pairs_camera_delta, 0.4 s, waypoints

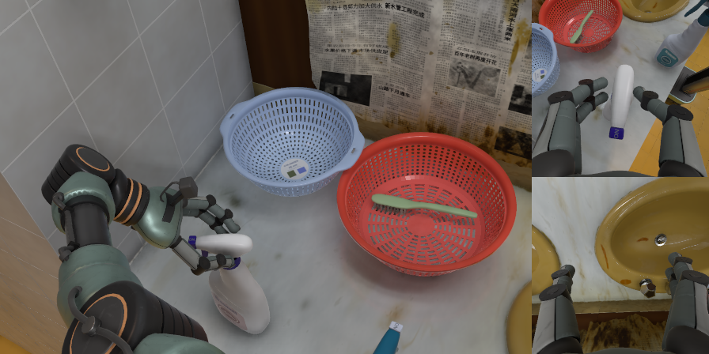R 782 275 660, 12 63 76, -86 -32 39, 126, tips 0 -75 146, 12 74 147, -12 74 147. L -59 98 919, 75 40 52, 3 77 -64, 35, tips 0 27 145, 12 -25 146, -12 -25 146. Camera 982, -11 -63 -77

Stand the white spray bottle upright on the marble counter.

R: position x=+0 y=+0 z=+0 rotation rx=+0.1 ry=+0.0 rz=+0.0 | L: position x=-2 y=-5 z=-6 rotation rx=+0.0 ry=+0.0 rz=+0.1 grip=+27 thumb thumb_x=+0 thumb_y=+15 thumb_z=+0 index index_x=+0 index_y=-16 index_z=+0 middle middle_x=+0 middle_y=-16 middle_z=+0
